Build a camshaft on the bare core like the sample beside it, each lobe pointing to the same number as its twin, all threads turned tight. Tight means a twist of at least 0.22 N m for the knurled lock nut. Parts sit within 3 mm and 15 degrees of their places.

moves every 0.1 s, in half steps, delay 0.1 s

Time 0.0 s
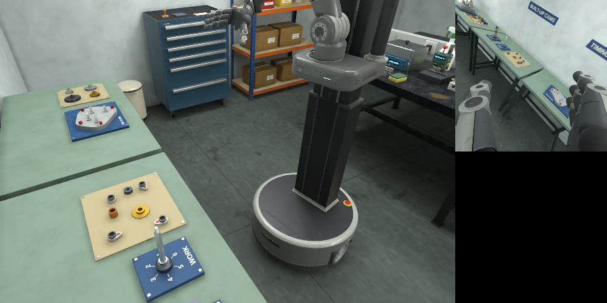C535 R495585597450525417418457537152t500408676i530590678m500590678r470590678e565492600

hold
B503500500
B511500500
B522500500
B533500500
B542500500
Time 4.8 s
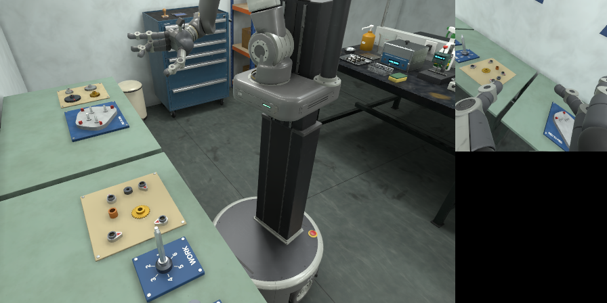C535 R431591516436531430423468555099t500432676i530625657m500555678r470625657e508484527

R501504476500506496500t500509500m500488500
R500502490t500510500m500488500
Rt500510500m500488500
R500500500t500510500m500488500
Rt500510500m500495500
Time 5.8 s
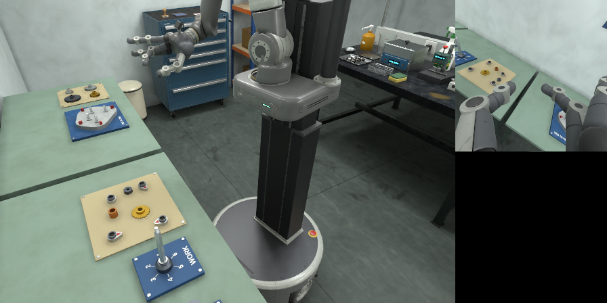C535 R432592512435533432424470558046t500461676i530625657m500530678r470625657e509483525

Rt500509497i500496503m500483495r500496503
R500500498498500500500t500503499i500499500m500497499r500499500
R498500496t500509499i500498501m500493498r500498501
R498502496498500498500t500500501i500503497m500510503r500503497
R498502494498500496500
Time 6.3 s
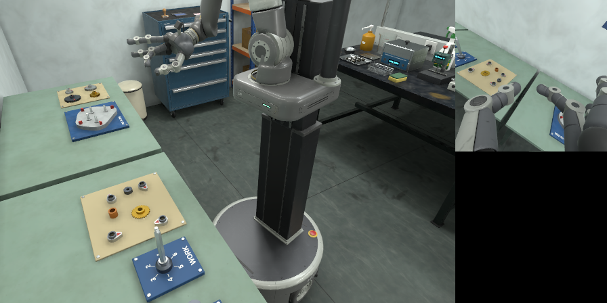C535 R431592511435532431424470558028t500470675i530622659m500521676r470622659e509483525

R496502494496498496500
R496502494496498496500
R496504492496500496500
R496504490496500496500m500501500e488502494
R494504490496500494500e484504494
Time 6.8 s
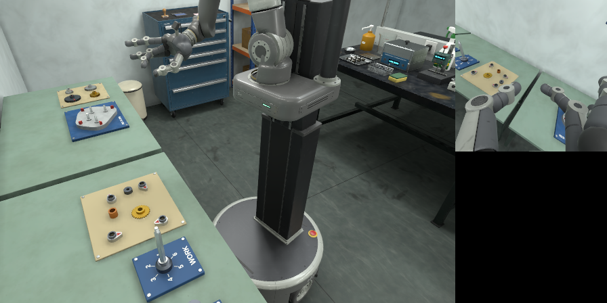C535 R430593510436532430423475559038t500468675i530624657m500529678r470624657e507483525

R492506488496498494500e486502496
R494506488494498494500e486504496
R494506486494498492500e486504494
R492506484494500492500e486504494
R492508484494500492500e484504494
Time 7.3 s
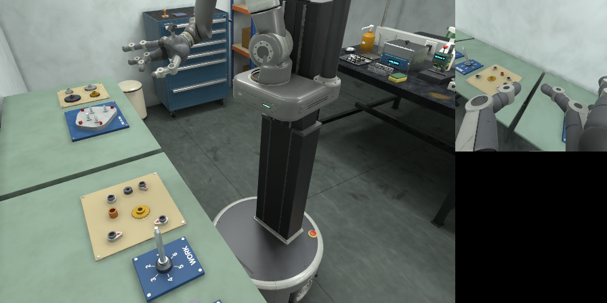C535 R429595506440533427421484558039t500468675i530624657m500530678r470624657e502485523

R494508484494498490500e482504492
R493508480494498490500e480504492
R493510478494498490500e480506490
R493510478492498488500e480506488
R493510478492498488500e480506486
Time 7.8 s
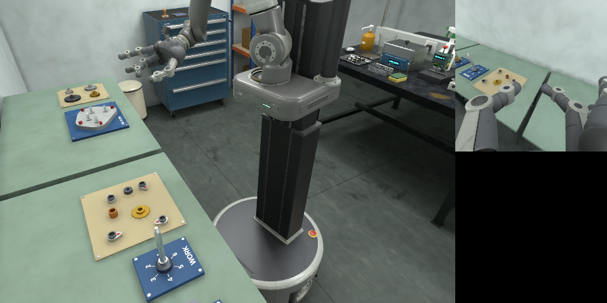C535 R427597500444534424419495558039t500468675i530624657m500530678r470624657e497486521

R493510478494498488500e478506485
R493512476494498488500e478506483
R493512474494498486500e479506479
R493512472494498486500e479506477
R493512470494498486500e479508475
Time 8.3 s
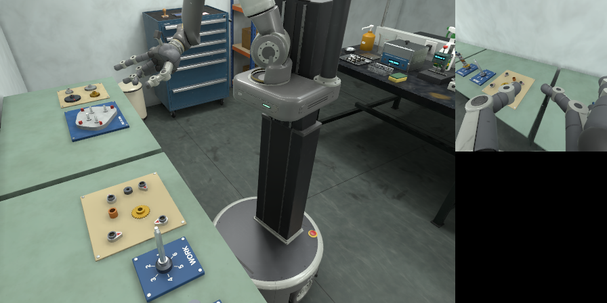C535 R425600494450536421418510556039t500468675i530624657m500530678r470624657e491488516

R493514470496498486500e479508473
R495514470496498484500e479508471
R497514468496498484500e479508469
R495514466496498484500e481510468
R495514466496498484500e481510466
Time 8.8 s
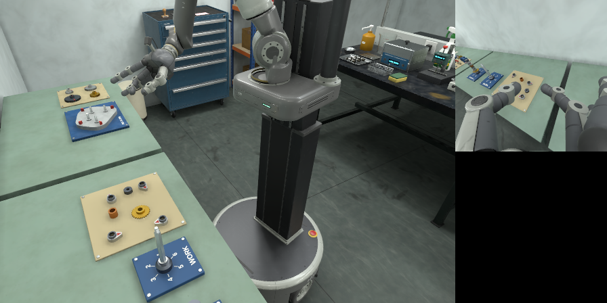C535 R423604485458539418419524554039t500468675i530624657m500530678r470624657e485490508

R495516464498498484500e483512464
R497514462498496484500e485512460
R499514462498496484500e485512458
R497514462498498484500e487510456
R497514460500498484500e491510454
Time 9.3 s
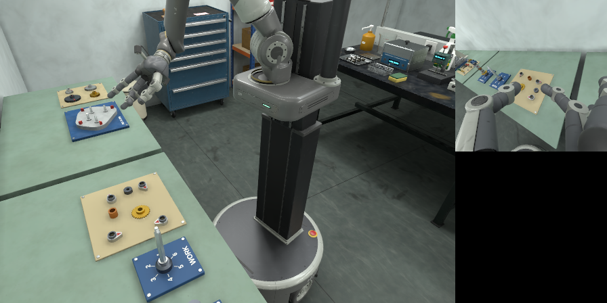C535 R422608475467543416422538550039t500468675i530624657m500530678r470624657e480494496

R499514458500498484500e493512450
R501512458500498484500e495512450
R501512458502498484500e499512448
R501510456502498486500e501512446
R503510454502496486500e503514446
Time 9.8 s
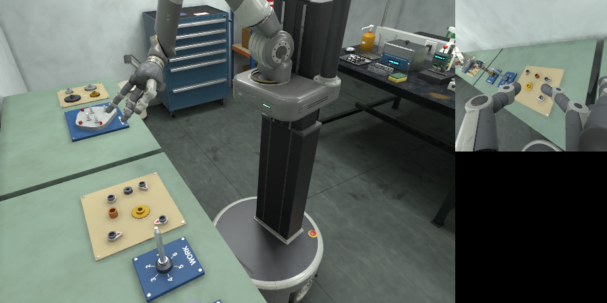C535 R422612464475548416428549549039t500468675i530624657m500530678r470624657e479496485

R503510454504496486500e507514446
R505508454504498486500e511512444
R507506452504498486500e515514444
R507506450504498488500e519514444
R507506450504498488500e521516445
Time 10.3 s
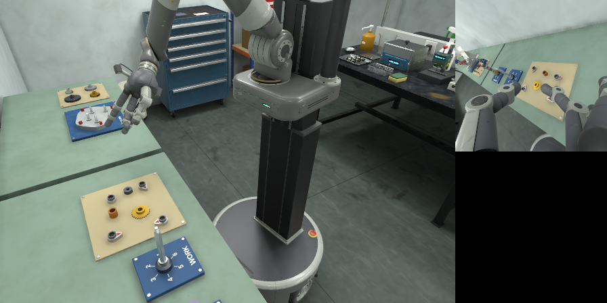C535 R424615450485554417434557549039t500468675i530624657m500530678r470624657e482501467

R509506452506498488500e523516445
R513510454508498488500e527516445
R515512456510498486500e529518445
R517516458512500486500e533520443
R517520462514502486500e535522445
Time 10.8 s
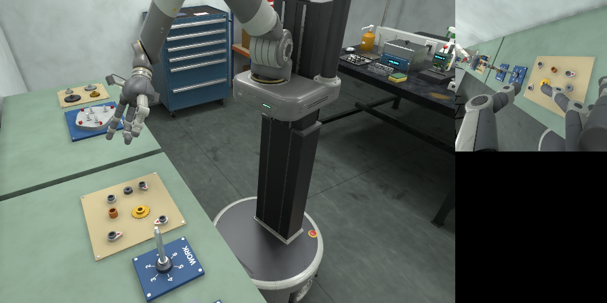C535 R427617437494562422441561553039t500468675i530624657m500530678r470624657e490506451

R519524468518504484500e539524445
R517526474520506485500e543526445
R517526478522508489500e545526447
R516526482524510489500e549528447
R514524484524512491500e551530451
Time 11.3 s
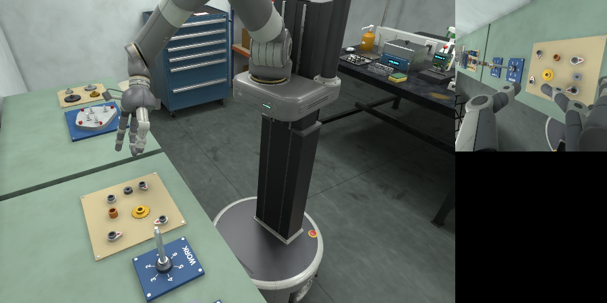C535 R432625430500576435453557567039t500468675i530624657m500530678r470624657e502513436

R510520486524512493500e555532453
R508516488524512497500
R508512486524514499500
R506508484522514501500
R504502484520514502500
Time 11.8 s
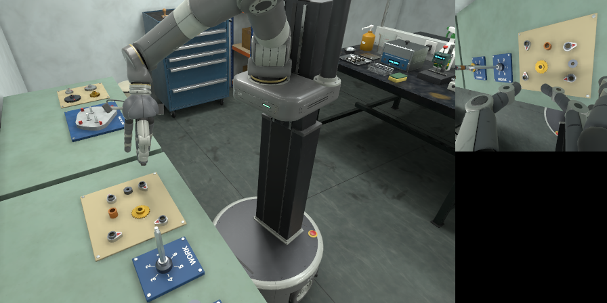C535 R434630426497589454465542584039t500468675i530624657m500530678r470624657e518521424

R502498484518514506500
R502494482518514508500
R502492480518516508500
R502490480516516510500
R500488480514516512500
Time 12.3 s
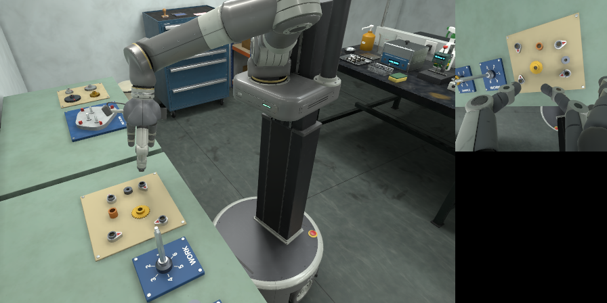C535 R435628422486595471476525594039t500468675i530624657m500530678r470624657e536531417

R498486480514518512500
R498486484514518512500
R498488486512518514500e554544491
R496490490510518514500
R496490490510516512500
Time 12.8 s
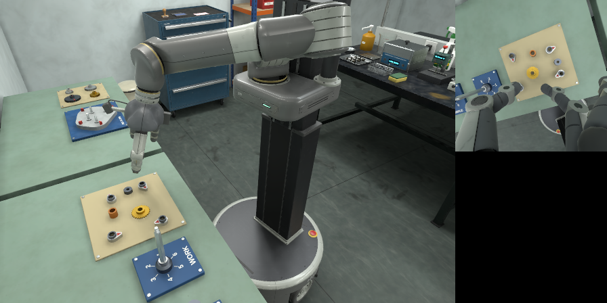C535 R434625418471595487491511599039t500468675i530624657m500530678r470624657e552544414

R494490492508516512500
R494492494508516512500
R496492496508514512500
R496494496506512512500
R496494496506512512500
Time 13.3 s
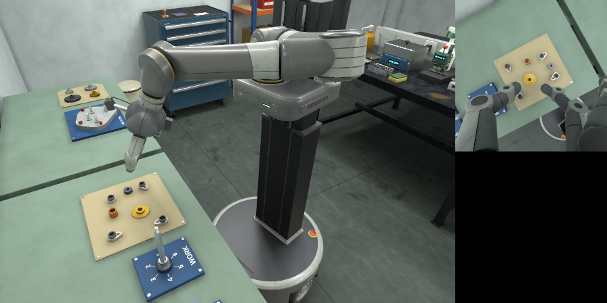C535 R433622416461592498504503600039t500468675i530624657m500530678r470624657e558554413

R496494496504512512500
R496492496504510510500
R498492496504508510500
R498494496504508510500
R498494496502508510500
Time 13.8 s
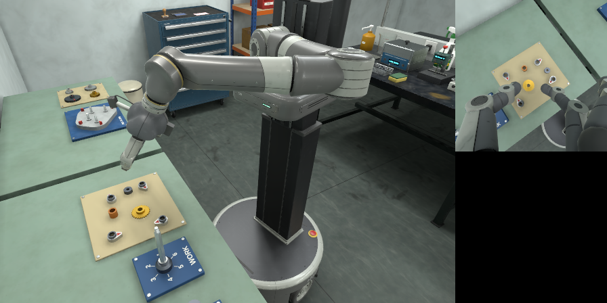C535 R431620415451587507515500599039t500468675i530624657m500530678r470624657e565566413

R498494496502508508500
R498494496502506508500
R498496496502504508500
R500496498502504506500
R500496498500504506500
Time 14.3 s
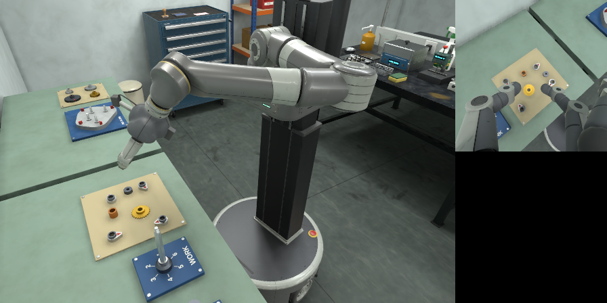C535 R431619414445582512521500598039t500468675i530624657m500530678r470624657e567572413

R500496498500504504500
R500496498502504504500
hold
R498498498500500502500
hold
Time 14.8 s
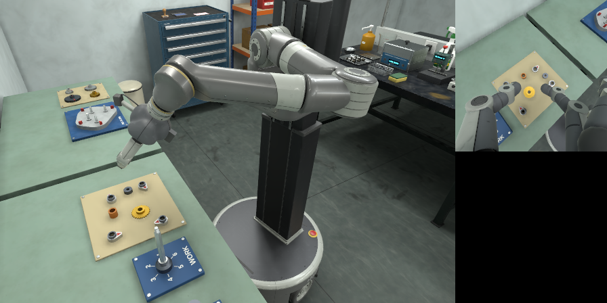C535 R431618413442580514524500597039t500468675i530624657m500530678r470624657e568575414

R500500500
hold
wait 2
R500512502
R500530502
R498552500
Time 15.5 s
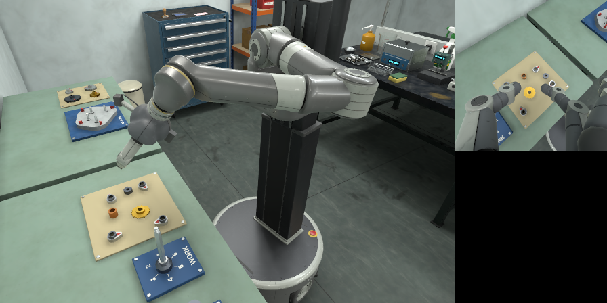C535 R431620413442580514523500597039t500468675i530624657m500530678r470624657e569577414

R498570500
R498584502e500564506
R500594502e502572510
R500598502
R498594500
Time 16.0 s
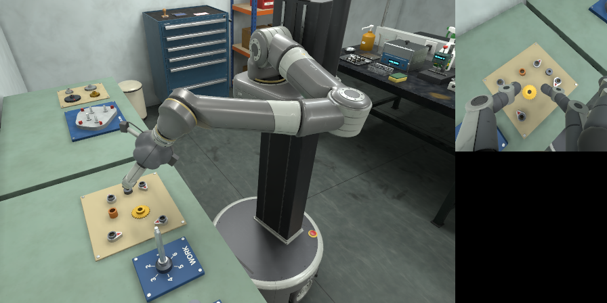C535 R430639413442580514524500597039t500468675i530624657m500530678r470624657e569590415

R498578500500500500500e500530506
R500558500e500502500
R502536500e502496500
R502520502
R500512500
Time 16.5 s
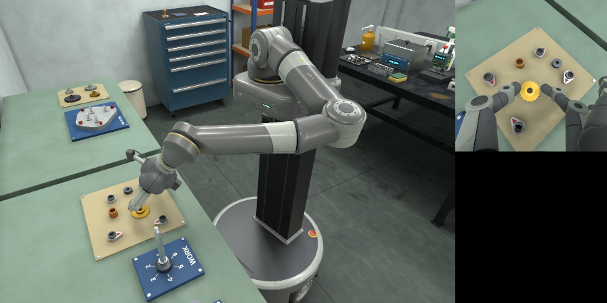C535 R430658414442580515524500597039t500468675i530624657m500530678r470624657e568598417

R500506500
hold
hold
hold
R498514500e498490496
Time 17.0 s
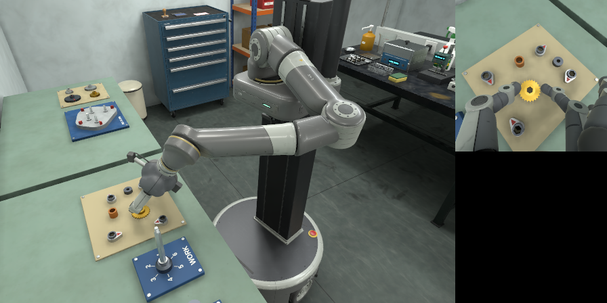C535 R430659414442580514524500597039t500468675i530624657m500530678r470624657e568598417

R498528500e496484494
R500530498e498496498
R500524500e500508502
R500518502e500508502
R500510500
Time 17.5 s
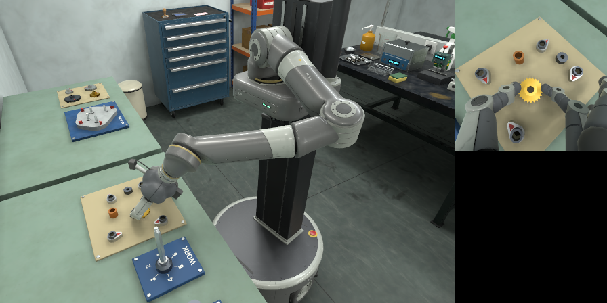C535 R430666414442580515524500597039t500468675i530624657m500530678r470624657e567598416

R500504500
hold
R500500500
hold
Rt500503501m500495500
Rt500511501m500488500
Rt500511500m500488500
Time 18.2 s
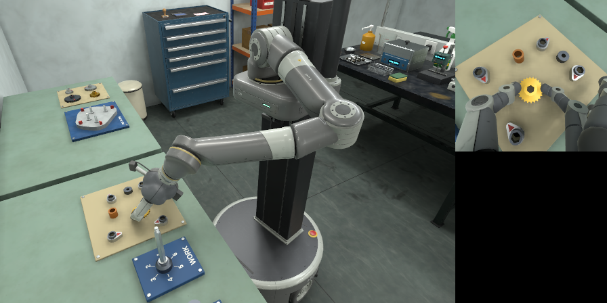C535 R430667413442580514524500597032t500470676i530624657m500526678r470624657e567598416

Rm500499500
Rt500503498i500498502m500493497r500498502
Rt500507496i500496504m500485493r500496504
Rt500510495i500493506m500478491r500493506
R500498500i500492506r500492506
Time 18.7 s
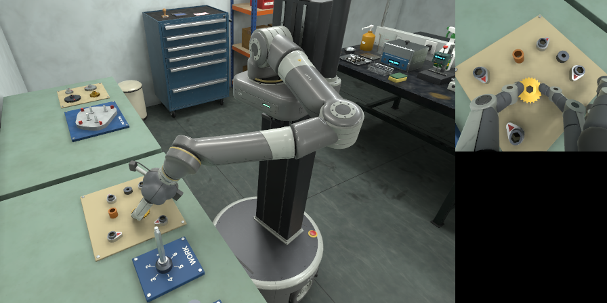C535 R430667413442580514524500597029t500473676i530621660m500525678r470621660e567598416

R500496500t500512496i500492506r500492506
R500492500t500513496i500492506m500479492r500492506
R500490500i500492505r500492505
R500486500t500513495i500492505m500478491r500492505
R500480500i500492505r500492505
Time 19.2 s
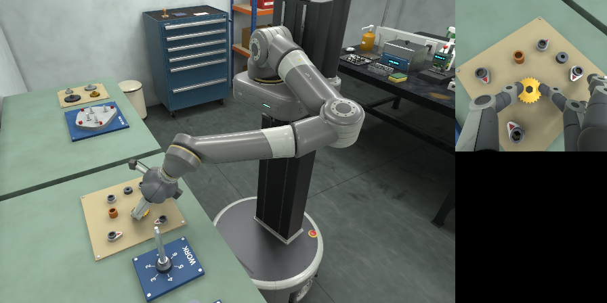C535 R430665413442580514524500597029t500473676i530610668m500525678r470610668e567597416

R502470498i500492505r500492505
R504460496498496500500i500492505r500492505
R508450490498486500500i500491504r500491504
R510444484500478500500
R512444480500470500500e520458502
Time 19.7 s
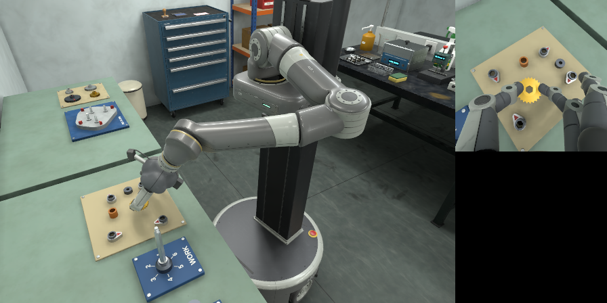C535 R432653411441580508514501599029t500473676i530596675m500525678r470596675e570587415

R515446476500466502500e524458507
R517446474500464502500e522450507
R519450472500462500500e514448504
R519454470500462500500
R517454466500464500500
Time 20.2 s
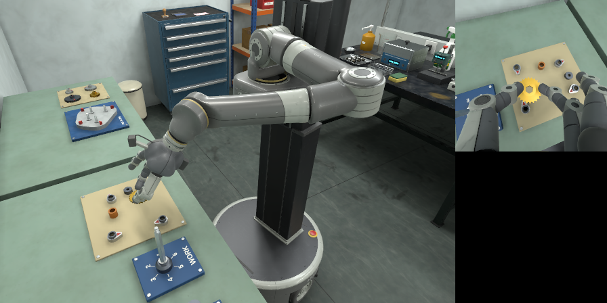C535 R436639403441580487479500598029t500473675i530595676m500525678r470595675e575574417

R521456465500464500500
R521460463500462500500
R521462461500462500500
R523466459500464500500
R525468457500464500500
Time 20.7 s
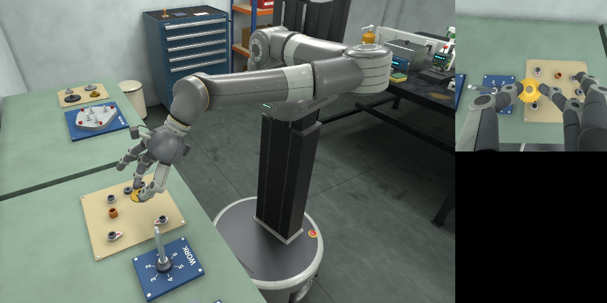C535 R442628392449580468447500585029t500473675i530595676m500525678r470595675e576560418

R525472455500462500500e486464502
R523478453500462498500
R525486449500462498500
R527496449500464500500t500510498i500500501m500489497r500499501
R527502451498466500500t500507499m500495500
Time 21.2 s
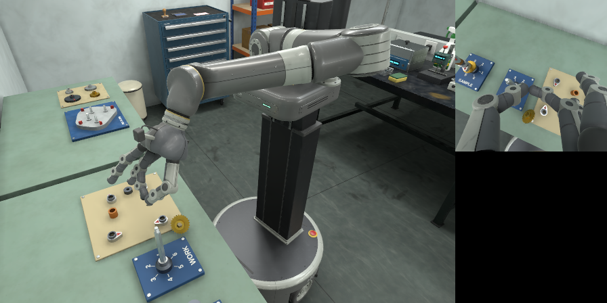C535 R450623378463580452420499560000t500484672i530595676m500505671r470595676e572551419

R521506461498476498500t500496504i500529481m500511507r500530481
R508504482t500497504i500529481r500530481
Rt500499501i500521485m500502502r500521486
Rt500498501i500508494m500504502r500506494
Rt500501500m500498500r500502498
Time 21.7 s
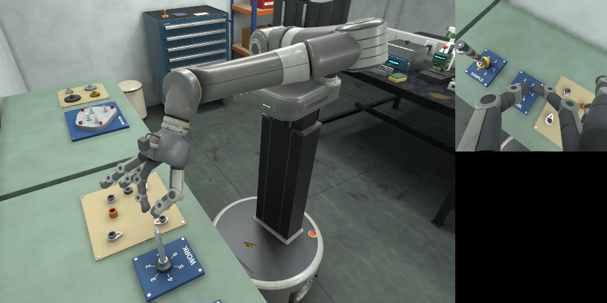C535 R453624372469580448414500552006t500483675i530622659m500512676r470622659e570549418

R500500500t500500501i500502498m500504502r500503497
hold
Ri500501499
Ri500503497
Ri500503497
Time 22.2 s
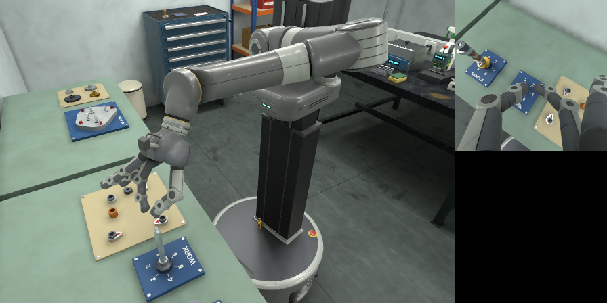C535 R453624372469580448414500552009t500482676i530621660m500515678r470625657e570549418

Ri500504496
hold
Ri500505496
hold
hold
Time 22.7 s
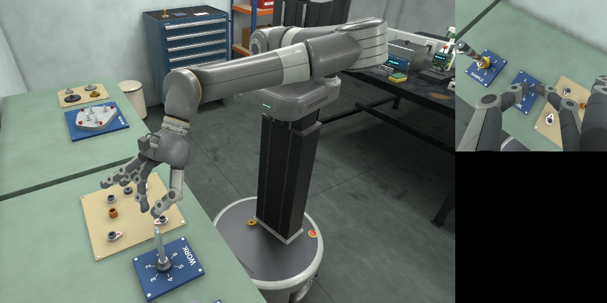C535 R453624372469580448414500552009t500482676i530623658m500515678r470625657e570549418

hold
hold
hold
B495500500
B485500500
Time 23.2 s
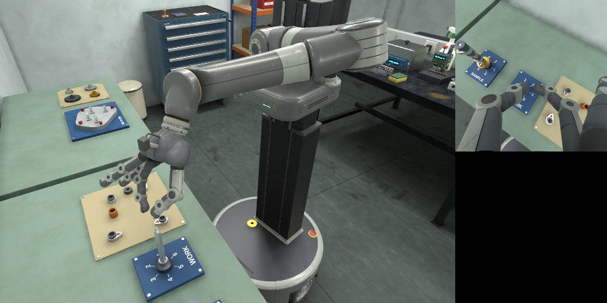C535 R453624372469580448414500552009t500482676i530625657m500515678r470625657e570549418

B474500500
B464500500
B455500500
B447500500
B441500500
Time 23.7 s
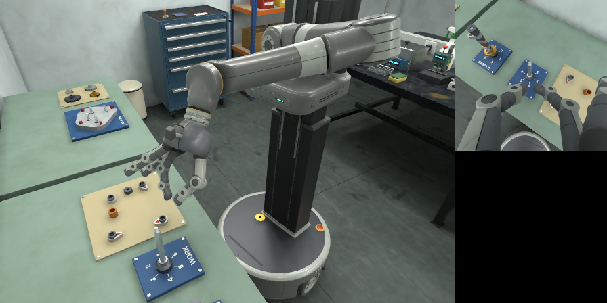C535 R469624386469580448414501552009t500482676i530625657m500515678r470625657e587549433

B437500500
B435500500
B435500501
B437500501
B441500500
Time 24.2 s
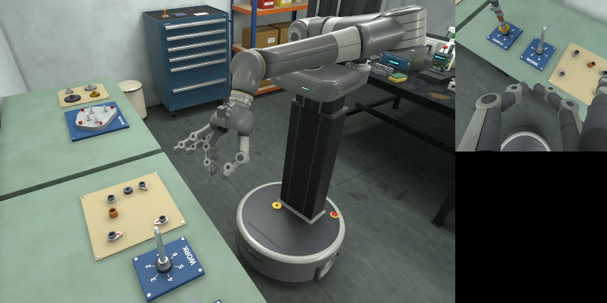C535 R496624410469580448414500552009t500482676i530625657m500515678r470625657e614549456

B446500500
B453500500
B462500500
B473500500
B483500500
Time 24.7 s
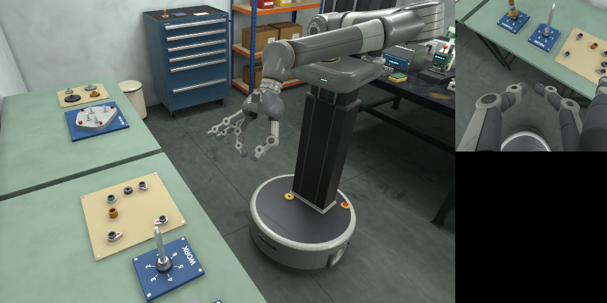C535 R514624426469580448414500552009t500482676i530625657m500515678r470625657e631549472

hold
hold
hold
hold
hold
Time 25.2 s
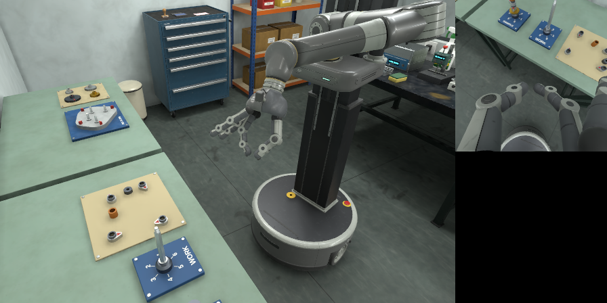C535 R515624426469580448414500552009t500482676i530625657m500515678r470625657e633549473

hold
R498506500
R500512500e500514500
R500520500e500522500
R500528500e500530500
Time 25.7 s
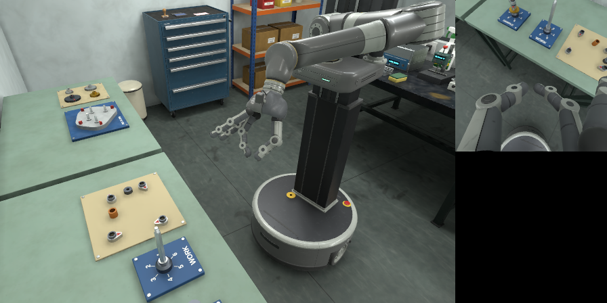C535 R515626426469580448414501552009t500482676i530625657m500515678r470625657e633550473

R500534500e500534500
R500542502e500540500
R500548500e500544498
R500544500e500542498
R500536500e500536500
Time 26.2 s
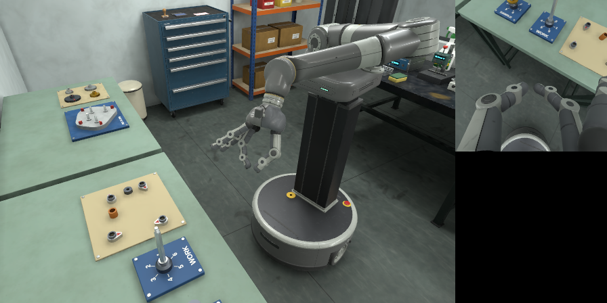C535 R515638426469580448414500552009t500482676i530625657m500515678r470625657e633563472

R500538502e500536500
R500536500e500536500
R500534500e500536500
R500534500e500534500
R500534502e500534500
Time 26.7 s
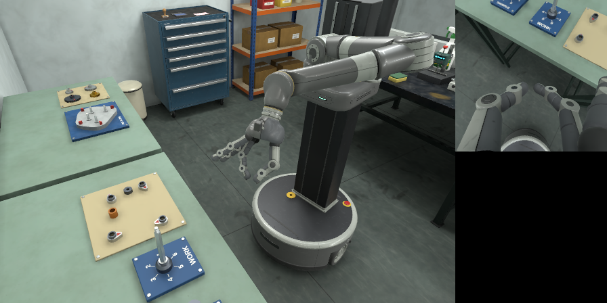C535 R515648426469580448414500552009t500482676i530625657m500515678r470625657e633573472

R500532500e500532500
R500530500e500532502
R500536500e500536502
R500542500e500542500
R500540500e500542500
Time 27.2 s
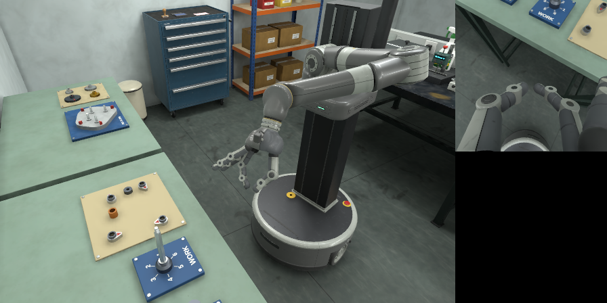C535 R515657426469580448414500552009t500482676i530625657m500515678r470625657e633580473

R500542500e500542500
R500544502e500544500
R498540500e500542500
R498540500e500542500
R500542500e500542500
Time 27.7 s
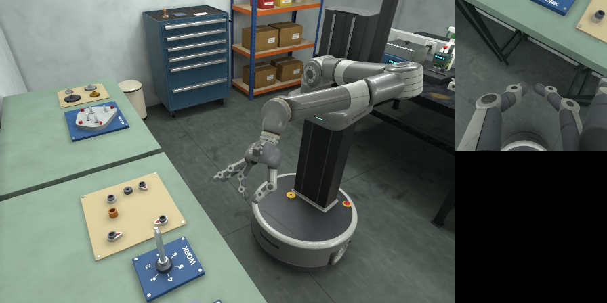C535 R515670426469580448414500552009t500482676i530625657m500515678r470625657e632594472

R500544500e500542500
R500542500e500542500
R500540502e500542500
R500542502e500542500
R500542500e500542500
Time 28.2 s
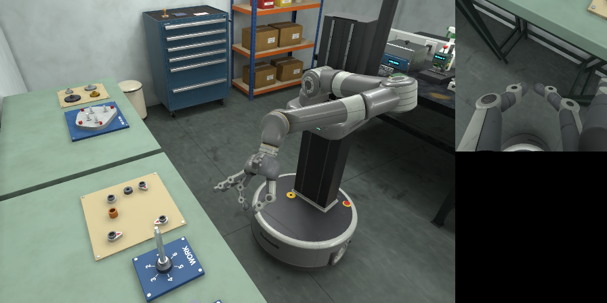C535 R515682427469580448414500552009t500482676i530625657m500515678r470625657e632606472

R500542500e500542500
R500540500e500542500
R500540500e500540500
R500538500e500538500
R500536500e500538500
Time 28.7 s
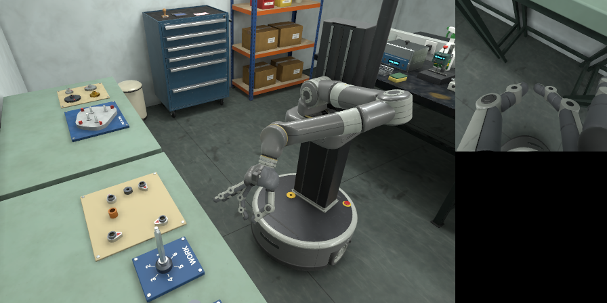C535 R515693426469580448414501552009t500482676i530625657m500515678r470625657e632617472

R500532500e500536502
R500524500e502530502
R500516500e500518502
Re500510500
hold
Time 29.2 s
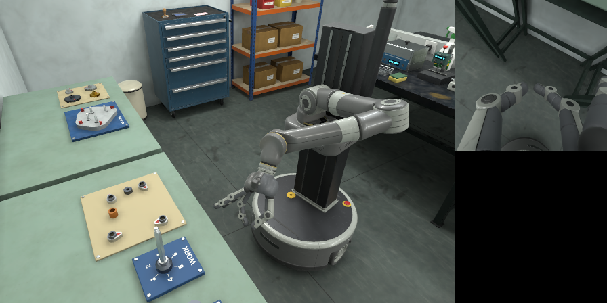C535 R515699426469580448414501552009t500482676i530625657m500515678r470625657e633624473

hold
hold
R504516514t500498500m500502500
R507532528502500498500t500490500m500510500
R513548544506502496500t500482500m500518500
